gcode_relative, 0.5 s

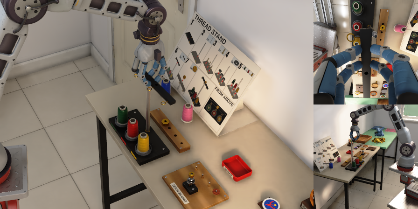R 406 -549 300, 1 -1 -100, 38 -93 1, 13, tips 18 -13 145, 18 16 146, -18 15 146, -18 -14 146. Camera -892 -281 1363, 73 -17 -66, -20 -98 3

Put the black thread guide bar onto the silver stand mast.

G91 G1 X52.3 Y5.3 Z-2.1 A-0.5 B-0.1 C0.0 S0.5
